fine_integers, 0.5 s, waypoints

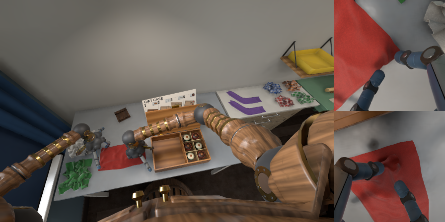R 417 132 58, 1 0 -100, -46 89 0, 32, tips 0 -26 179, 146 0 157, 0 26 179, -146 0 158. L 514 395 54, 0 0 -100, 2 100 0, 33, tips 0 26 179, 146 0 157, 0 -26 179, -146 0 157. Base. Camera 106 -10 1009, 55 -11 -83, -19 -98 0
41747,13212,5790,-7469,30436,8,3182,0,-2558,17905,14629,-8,15712,-17,2585,17885,-14569,5,15765,51421,39527,5351,-269,-31411,15,3257,0,2594,17885,14621,14,15738,-42,-2623,17869,-14560,10,15722,0,0,0

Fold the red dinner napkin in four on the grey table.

41199,13241,5653,-7870,30348,-1,3261,0,-2569,17912,14638,-8,15703,-30,2679,17906,-14569,5,15751,51422,39521,5350,-270,-31411,12,3281,0,2575,17878,14612,15,15747,-43,-2726,17882,-14568,11,15712,-4,-8,-3
